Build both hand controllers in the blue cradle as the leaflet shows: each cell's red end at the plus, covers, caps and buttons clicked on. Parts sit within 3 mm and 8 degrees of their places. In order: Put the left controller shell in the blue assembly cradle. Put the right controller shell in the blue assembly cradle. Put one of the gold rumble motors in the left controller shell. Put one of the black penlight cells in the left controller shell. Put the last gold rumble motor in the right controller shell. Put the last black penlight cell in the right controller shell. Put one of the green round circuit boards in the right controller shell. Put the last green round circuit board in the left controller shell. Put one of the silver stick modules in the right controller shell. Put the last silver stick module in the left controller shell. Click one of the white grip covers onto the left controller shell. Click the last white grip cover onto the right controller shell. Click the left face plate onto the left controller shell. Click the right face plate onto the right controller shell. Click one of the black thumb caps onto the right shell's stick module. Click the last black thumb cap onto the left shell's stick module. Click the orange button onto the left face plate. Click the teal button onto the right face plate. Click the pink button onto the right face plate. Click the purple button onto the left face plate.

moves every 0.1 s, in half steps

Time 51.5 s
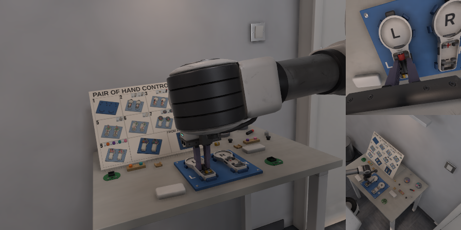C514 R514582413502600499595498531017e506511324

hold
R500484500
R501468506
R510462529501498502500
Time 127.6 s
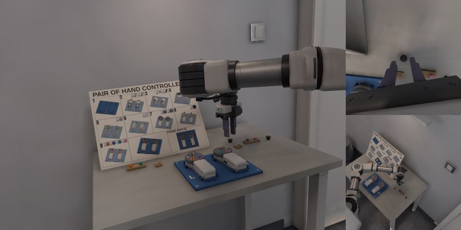C514 R551581477500600499578500562031e512512396

hold
hold
hold
R500512500
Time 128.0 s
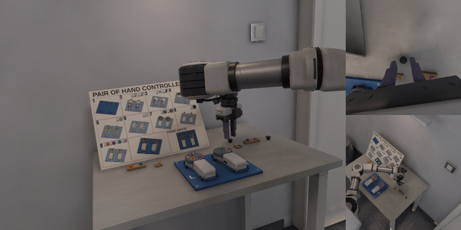C514 R551583477500600500578500562031e512513396

R500522500
R500524500
R500518500
R500512500
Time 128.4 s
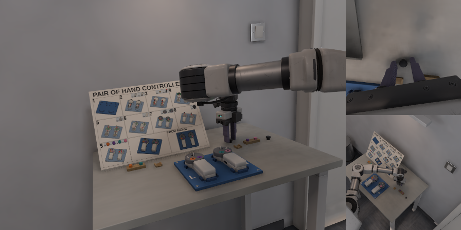C514 R551587477500600500578500562031e512515396

hold
hold
R500498500502500499469
hold
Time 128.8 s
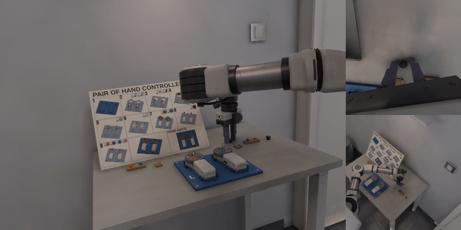C514 R550587477501600500578499562031e512515396

R500500500
hold
hold
hold
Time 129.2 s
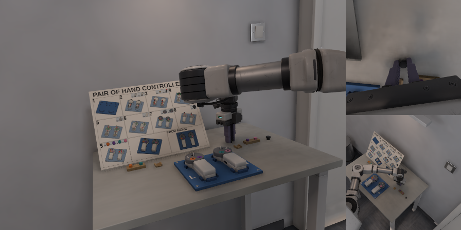C514 R551587477501600500578499562017e512515395

hold
hold
R499480498
R497458495
R491434482500502500500e489472481
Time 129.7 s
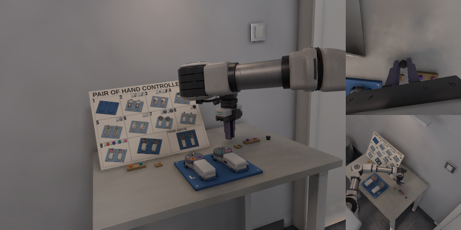C514 R550582476501600500578499562017e511513395

R484424465500504500500e481466465
R471434436500506500500e470470434
R458454411500506500500
R450476393499508498500
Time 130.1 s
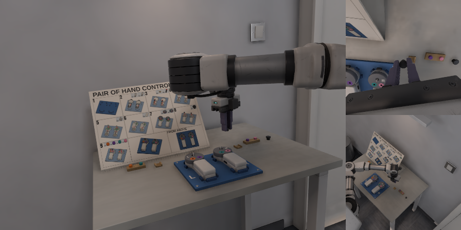C514 R544570462501600501581499559017e506507382

R448494386497508499500
R452506393498508501500
R460512410498508501500
R472518438
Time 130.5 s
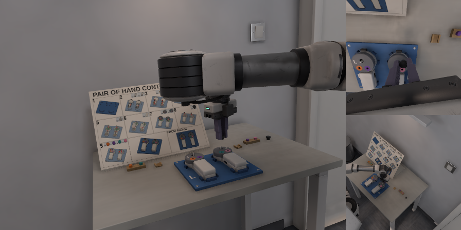C514 R535571441500600501584499554017e501506358

R484520465
R493514485
R498506497500502500500
hold
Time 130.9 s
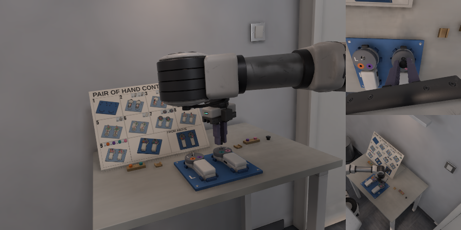C514 R533573438501600501585499553017e501507353

hold
R500510500
R500520500
R498524501
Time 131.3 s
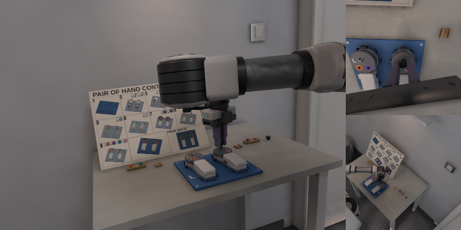C514 R533576438501600500585499553017e501508353

R499518503
R500516500
R502518499
R502520499
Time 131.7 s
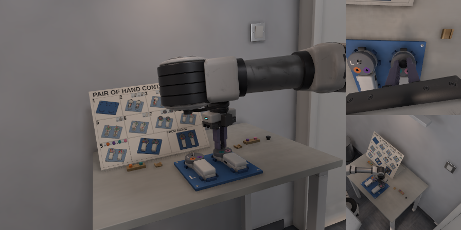C514 R533577438500600501585499553017e501509354

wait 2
R500510500499500498510
R500504500499500498506
R500502500
hold
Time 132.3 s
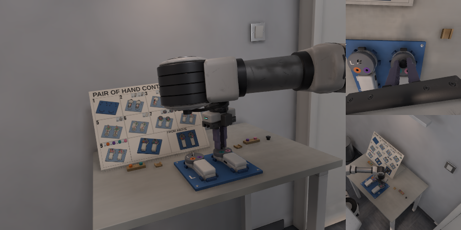C514 R533577438501600501585499553017e501509354

hold
hold
hold
R500482500
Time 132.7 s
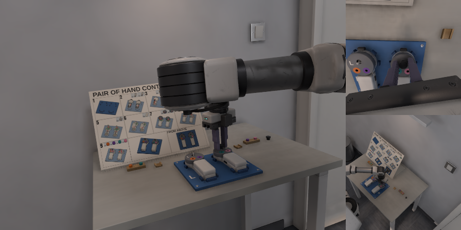C514 R533577438501600501585499553023e501509354

R503466501
R518458510
R539464526500500500508
R567474546e504492570
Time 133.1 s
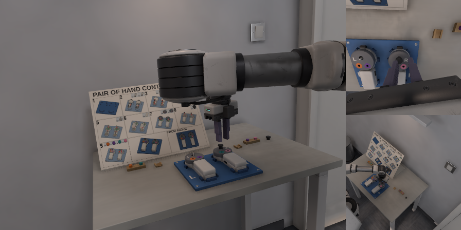C514 R537570441501600501584499553023e501506357

R590484560500502500500e511498596
R606492567e522504618
R610496571500502500500
R613500572500502500500
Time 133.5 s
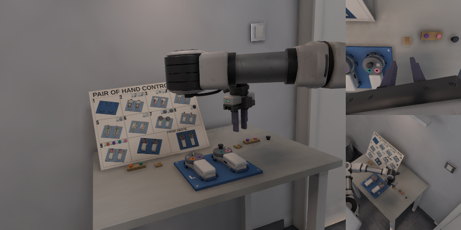C514 R557568454501600500585499553031e505505379

R611506573
R611512573500502500500
R607526569
R588546557500502500500
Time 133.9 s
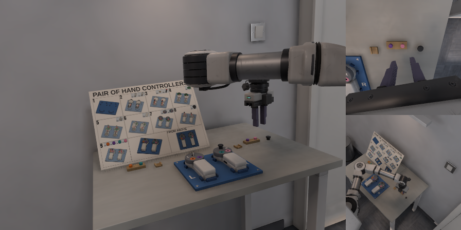C514 R580570469501600499586500551031e517507404

R562562542
R535558523
R514544508
R503524501
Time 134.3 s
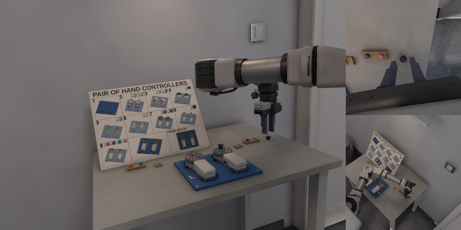C514 R589582475500600499586500551031e524512413

hold
hold
hold
R498510501
R498520501500502500500
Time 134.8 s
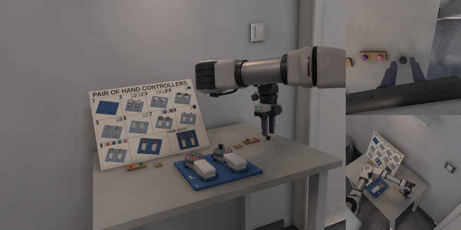C514 R589583475500600500586500551031e524513413

R500524500
R500520500
hold
R500504500
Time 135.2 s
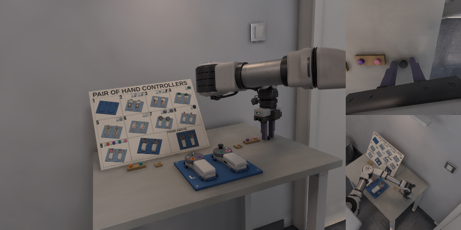C514 R589587475500600499587500550031e524515413

hold
R500500500500500500469
hold
hold
hold
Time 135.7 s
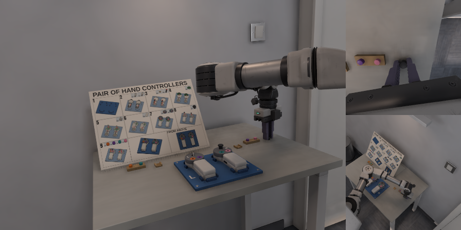C514 R589587475501600499587500550017e524515413

hold
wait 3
R499478498
R493454497
R474428488500502500500e476470475
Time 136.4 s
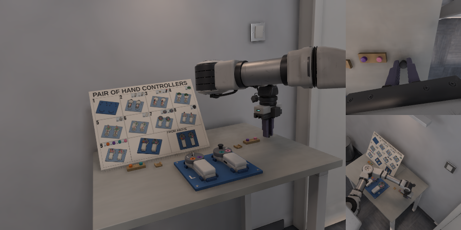C514 R588583475500600500587500550017e523512412

R452416475500504500500
R421426458500506500500
R397444445500508500500
R382472436499510498500
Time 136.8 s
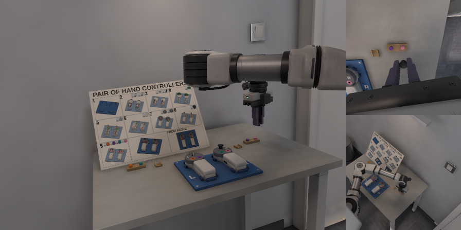C514 R573568467501600500588499547017e513505398

R378490433498510501500
R378500433498510501500
R378500433498510501500
R378500433500508500500
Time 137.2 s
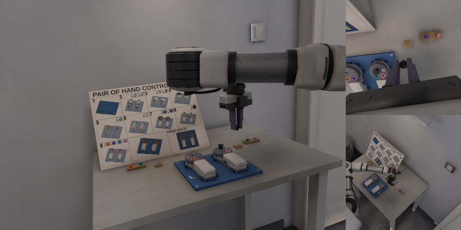C514 R548567453501600500592499540017e504504374

R378502433500508500500e481506387
R378504433498510501500e488510391
R381506434498510501500
R389514439498508501500
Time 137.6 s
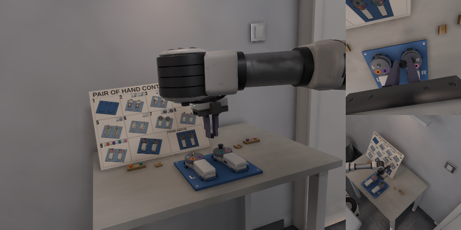C514 R524567439501600500594499534017e501505351

R403520446500506500500
R434524465500506500500
R465526481
R487518494
